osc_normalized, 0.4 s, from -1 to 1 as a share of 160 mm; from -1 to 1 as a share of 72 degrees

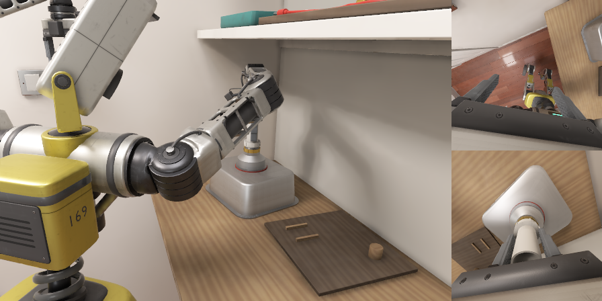R 579 -270 1077, 0 0 -100, 95 31 0, 48. L 333 228 1318, 0 0 -100, 0 -100 0, 110. Base. Camera -468 -459 1388, 91 25 -33, 26 -96 1

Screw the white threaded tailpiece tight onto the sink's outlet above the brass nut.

[0.000, -0.001, 0.000, 0.000, 0.001, 0.660, 0.12, 0.000, 0.000, 0.000, 0.000, 0.000, 0.000, -1.00, 0.000, 0.000, 0.000]
